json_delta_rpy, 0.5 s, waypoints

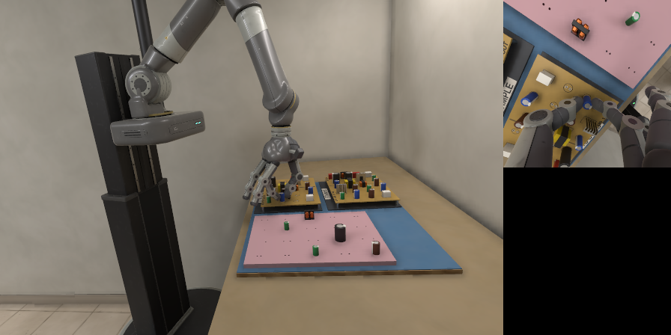R 495 9 65, -4 -5 -100, -67 -73 7, 12, tips 0 -19 176, 30 106 170, 0 17 178, -30 105 171. Base. Camera 780 -785 381, -42 87 -26, 91 40 -10

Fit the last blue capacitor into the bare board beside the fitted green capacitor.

{"arm": {"position": {"x": 0.0, "y": 0.1, "z": -3.8}, "rotation": {"roll": 0.0, "pitch": 0.0, "yaw": 0.2}, "grip": 0.11, "thumb": {"thumb_x": 0.0, "thumb_y": -3.0, "thumb_z": 0.0}, "index": {"index_x": 0.0, "index_y": 0.4, "index_z": -0.2}, "middle": {"middle_x": 0.0, "middle_y": 2.5, "middle_z": 0.3}, "ring": {"ring_x": 0.0, "ring_y": -0.3, "ring_z": 0.2}}}
